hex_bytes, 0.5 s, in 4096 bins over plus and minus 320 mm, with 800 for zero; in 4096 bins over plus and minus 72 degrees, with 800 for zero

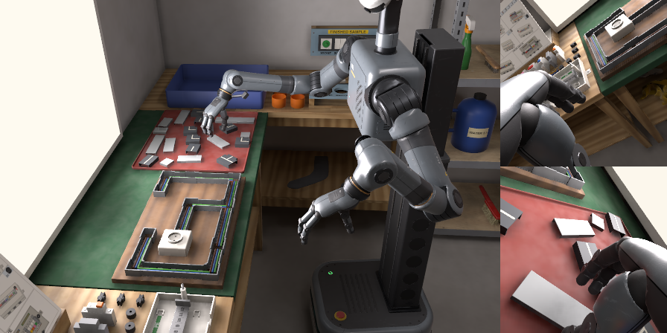R -173 984 1815, -1 100 -1, -79 -1 -61, 50, tips 17 14 123, 27 80 124, 6 80 125, -13 40 67. L 162 815 965, 0 100 0, 100 0 3, 96, tips 17 13 122, 29 -106 123, 6 -107 125, -18 -107 121. Base. Camera 1839, -2 54 84, 100 4 0

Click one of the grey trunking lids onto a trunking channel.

82A8118328117F87F17A9800800800800800800800800800800800800800800800800800800000800800800800800800800800800800800800800800800
